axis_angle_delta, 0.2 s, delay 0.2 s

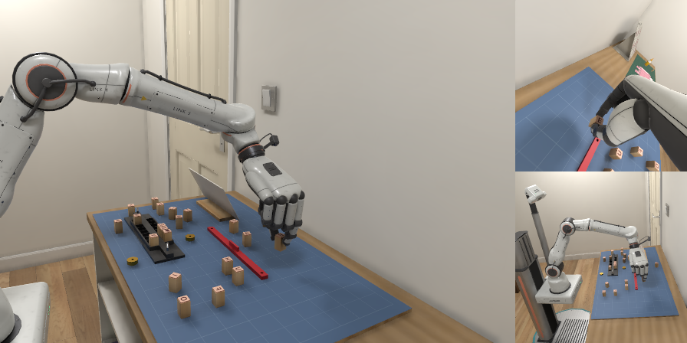R 703 -62 105, 3 -1 -100, 30 -95 1, 5, tips 21 47 176, 23 83 178, 9 64 89, -15 61 79, -31 59 72. Base. Camera 286 -806 489, 41 87 -26, 91 -42 3

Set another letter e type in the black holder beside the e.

position: -7.2 9.3 -0.2; rotation: 0.01 0.05 -1.00 31.5; gripper: 0.1; thumb: 0.1 1.2 -0.3; index: 0.2 -1.2 -0.4; middle: 0.0 0.0 0.0; ring: 0.0 0.0 0.0; little: 0.1 0.0 0.1
base: 0.0 0.0 0.0
